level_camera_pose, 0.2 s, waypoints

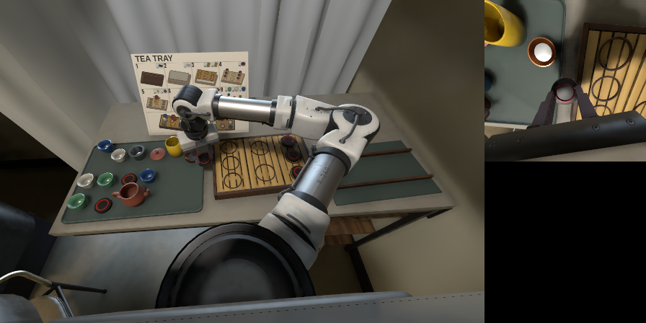R -129 524 387, 0 100 0, 91 0 41, 37. Base. Camera 608, 0 82 58, 100 0 0
R468631347500600500591500541037 B500500500

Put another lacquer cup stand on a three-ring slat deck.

R478630357500600500589500545031 B500501500
